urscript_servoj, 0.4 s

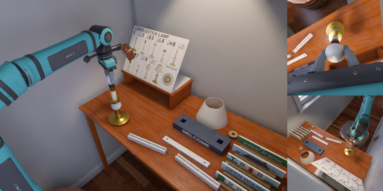R joints -6 -3 95 0 88 25, 621 53 280, 0 -1 -100, 32 95 -1, 46. Base. Camera 99 -639 816, 58 53 -61, 63 -78 -8
servoj([-0.0973, -0.0567, 1.6565, -0.0076, 1.5427, 0.4282])
rq_move(148)
set_base([0.000, 0.000, 0.0000])

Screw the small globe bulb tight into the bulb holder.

servoj([-0.0964, -0.0573, 1.6576, -0.0025, 1.5382, 1.3961])
rq_move(171)
set_base([0.000, 0.000, 0.0001])
